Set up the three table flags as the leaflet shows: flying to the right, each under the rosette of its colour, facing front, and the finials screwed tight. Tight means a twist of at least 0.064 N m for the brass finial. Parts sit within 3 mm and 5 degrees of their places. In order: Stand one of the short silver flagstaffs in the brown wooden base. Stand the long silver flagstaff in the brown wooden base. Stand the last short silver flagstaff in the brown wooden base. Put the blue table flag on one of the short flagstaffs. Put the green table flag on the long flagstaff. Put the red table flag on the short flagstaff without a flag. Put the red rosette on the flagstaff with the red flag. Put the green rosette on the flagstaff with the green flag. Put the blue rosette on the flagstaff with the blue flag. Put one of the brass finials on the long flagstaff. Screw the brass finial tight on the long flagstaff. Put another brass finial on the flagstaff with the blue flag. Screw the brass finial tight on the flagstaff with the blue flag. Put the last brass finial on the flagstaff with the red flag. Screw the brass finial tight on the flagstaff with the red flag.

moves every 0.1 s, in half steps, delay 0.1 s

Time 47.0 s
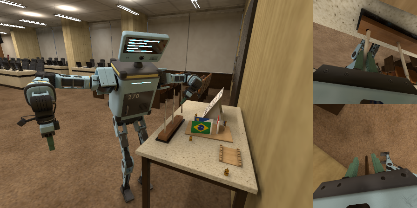C518 R378613401500600500441500581038e339545465 L556606563446583515473499404011e579559631

L498502506502500502500
hold
hold
R500498500 L500498500
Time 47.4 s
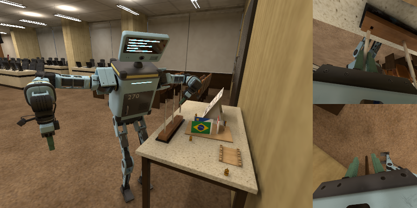C518 R378613401500600500441500581038e339545465 L554607566444581516473500404011e578561633

R500486500e500486502 L500488498e500474500
R500468498498500498500e498468504 L500470498498500500500e502446502
R500450498496500498500e496458506 L500456498496500498500e500426502
R500444500e494462506 L500448498e500422502
